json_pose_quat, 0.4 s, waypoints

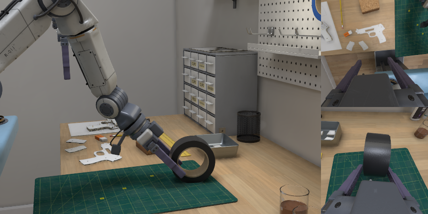R 784 -36 39, 67 -12 -73, -18 -98 0, 72. L 518 254 266, 0 0 -100, 0 -100 0, 80. Camera 505 -1028 409, 23 95 -20, 97 -23 -2
{"right": {"position": [0.784, -0.036, 0.039], "rotation": [0.033, 0.927, -0.084, 0.364], "gripper": 0.072}, "left": {"position": [0.518, 0.254, 0.266], "rotation": [0.000, -1.000, 0.000, 0.000], "gripper": 0.080}}

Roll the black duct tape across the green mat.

{"right": {"position": [0.787, -0.038, 0.046], "rotation": [0.030, 0.940, -0.085, 0.330]}}
